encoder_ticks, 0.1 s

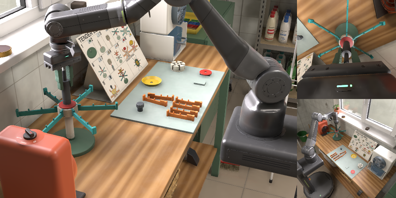R joints -25 52 48 0 80 -132, 683 216 238, 1 0 -100, 40 92 0, 27. Torso joints 537. Base. Camera 2 1255 859, 31 -82 -49, -94 -35 1
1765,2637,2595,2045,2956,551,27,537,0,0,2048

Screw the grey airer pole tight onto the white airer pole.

1766,2638,2592,2049,2958,840,0,537,0,0,2048
